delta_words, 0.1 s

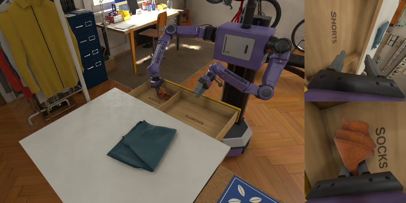R 16 869 1255, 21 97 -10, -66 7 -75, 19. L 252 717 1009, -65 57 -51, -38 -82 -43, 60. Base. Camera 1567, -3 60 80, 100 5 0

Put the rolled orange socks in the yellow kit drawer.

R right 7 away 9 tipaway 4 tipright 4 close 5 L right 0 B500500500
